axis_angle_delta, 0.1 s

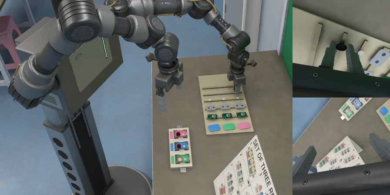R 457 8 421, 0 0 -100, 0 100 0, 110. L 502 536 31, 0 0 -100, 62 -78 0, 22. Camera 986 -834 1349, -44 59 -68, 85 52 -11

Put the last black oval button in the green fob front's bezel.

right position: 0.0 0.0 0.0; rotation: 0.14 0.06 -0.99 0.1
left position: -0.2 -0.9 1.1; gripper: 2.0
